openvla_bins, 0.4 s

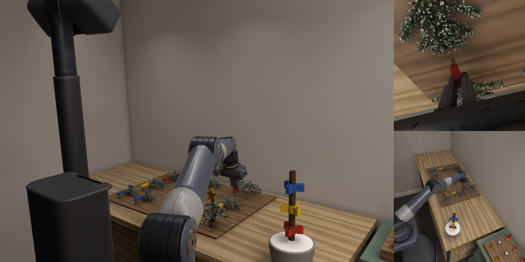R 178 254 1485, 25 87 43, -77 -9 63, 11. Base. Camera 590, -4 -98 -18

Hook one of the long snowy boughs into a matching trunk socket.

127 99 122 128 128 128 1 128 128 128
